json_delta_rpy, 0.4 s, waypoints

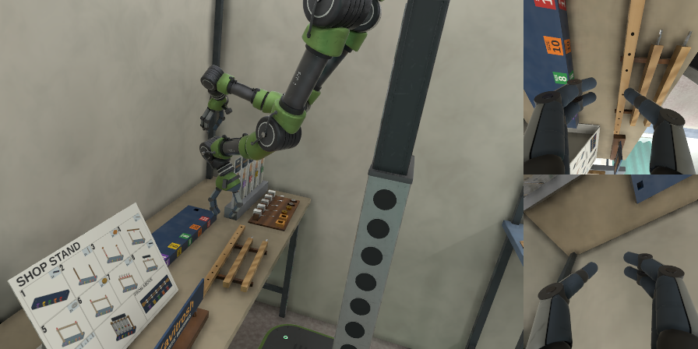R 639 -271 354, 24 -3 -97, 30 95 4, 37, tips 0 -27 145, 12 26 147, -12 26 147. L 412 30 141, 0 13 -99, -100 -8 -1, 38, tips 0 28 144, 12 -28 146, -12 -28 146. Base. Camera -117 1211 794, 30 -88 -36, -93 -36 10

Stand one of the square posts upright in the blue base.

{"right": {"thumb": {"thumb_x": 0.0, "thumb_y": -0.3, "thumb_z": 0.1}, "index": {"index_x": 0.0, "index_y": -0.4, "index_z": 0.1}, "middle": {"middle_x": 0.0, "middle_y": -0.4, "middle_z": 0.1}}, "left": {"position": {"x": -54.6, "y": 41.7, "z": -28.1}, "rotation": {"roll": 2.6, "pitch": 0.7, "yaw": 1.3}, "grip": 0.22, "thumb": {"thumb_x": 0.0, "thumb_y": -3.7, "thumb_z": 0.7}, "index": {"index_x": 0.0, "index_y": 4.2, "index_z": -0.3}, "middle": {"middle_x": 0.0, "middle_y": 4.2, "middle_z": -0.3}}, "base": {"forward": 0.0, "left": -0.1, "turn_left": 0.0}}
